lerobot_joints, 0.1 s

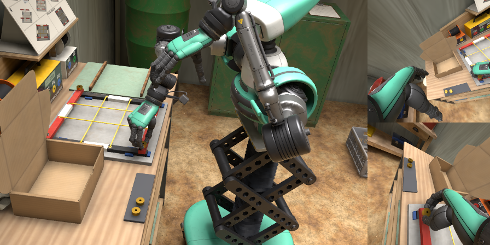R joints 97 19 -91 103 61 -64 50, 469 117 925, 0 -1 -100, 75 66 0, 17, tips 14 32 124, 24 64 125, 6 64 125, -10 42 56, -22 41 51. L joints 116 66 -48 104 88 -115 34, 413 323 1268, 0 0 -100, -100 0 0, 96, tips 15 12 123, 21 -106 124, 4 -106 125, -13 -107 122, -28 -104 102. Torso joints 219. Base. Camera 589 1151 1701, -20 -81 -55, -98 18 9
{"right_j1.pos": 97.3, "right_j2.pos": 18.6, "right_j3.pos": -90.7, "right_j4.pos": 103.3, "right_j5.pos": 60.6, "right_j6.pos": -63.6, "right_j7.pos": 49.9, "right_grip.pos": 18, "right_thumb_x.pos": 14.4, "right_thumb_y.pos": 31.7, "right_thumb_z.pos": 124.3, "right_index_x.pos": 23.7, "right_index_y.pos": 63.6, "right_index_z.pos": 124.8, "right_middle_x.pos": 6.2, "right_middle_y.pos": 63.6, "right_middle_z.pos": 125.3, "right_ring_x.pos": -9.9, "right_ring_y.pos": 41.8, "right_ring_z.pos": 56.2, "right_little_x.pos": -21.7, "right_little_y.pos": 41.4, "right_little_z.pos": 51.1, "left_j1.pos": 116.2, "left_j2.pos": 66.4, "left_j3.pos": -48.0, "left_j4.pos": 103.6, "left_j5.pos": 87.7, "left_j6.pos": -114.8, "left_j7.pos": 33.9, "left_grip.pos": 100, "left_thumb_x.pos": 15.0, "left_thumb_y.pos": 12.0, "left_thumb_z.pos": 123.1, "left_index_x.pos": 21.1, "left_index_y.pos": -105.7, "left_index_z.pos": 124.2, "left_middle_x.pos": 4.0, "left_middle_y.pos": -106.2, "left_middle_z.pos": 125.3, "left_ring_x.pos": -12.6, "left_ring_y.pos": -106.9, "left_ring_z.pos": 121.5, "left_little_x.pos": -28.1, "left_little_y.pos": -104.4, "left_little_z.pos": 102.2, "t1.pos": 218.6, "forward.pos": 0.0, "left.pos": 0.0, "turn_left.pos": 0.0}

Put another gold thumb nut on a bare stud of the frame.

{"right_j1.pos": 97.1, "right_j2.pos": 18.6, "right_j3.pos": -90.8, "right_j4.pos": 103.7, "right_j5.pos": 59.4, "right_j6.pos": -64.0, "right_j7.pos": 52.1, "right_grip.pos": 2, "right_thumb_x.pos": 15.8, "right_thumb_y.pos": 43.0, "right_thumb_z.pos": 121.1, "right_index_x.pos": 22.8, "right_index_y.pos": 59.0, "right_index_z.pos": 123.2, "right_middle_x.pos": 6.1, "right_middle_y.pos": 57.1, "right_middle_z.pos": 123.0, "right_ring_x.pos": -10.0, "right_ring_y.pos": 42.1, "right_ring_z.pos": 55.9, "right_little_x.pos": -21.0, "right_little_y.pos": 40.6, "right_little_z.pos": 51.9, "left_j1.pos": 116.2, "left_j2.pos": 66.4, "left_j3.pos": -48.0, "left_j4.pos": 103.6, "left_j5.pos": 87.7, "left_j6.pos": -114.8, "left_j7.pos": 33.9, "left_grip.pos": 100, "left_thumb_x.pos": 15.0, "left_thumb_y.pos": 12.0, "left_thumb_z.pos": 123.1, "left_index_x.pos": 21.1, "left_index_y.pos": -105.7, "left_index_z.pos": 124.2, "left_middle_x.pos": 4.0, "left_middle_y.pos": -106.2, "left_middle_z.pos": 125.3, "left_ring_x.pos": -12.6, "left_ring_y.pos": -106.9, "left_ring_z.pos": 121.5, "left_little_x.pos": -28.1, "left_little_y.pos": -104.4, "left_little_z.pos": 102.2, "t1.pos": 218.6, "forward.pos": 0.2, "left.pos": 0.0, "turn_left.pos": 0.0}
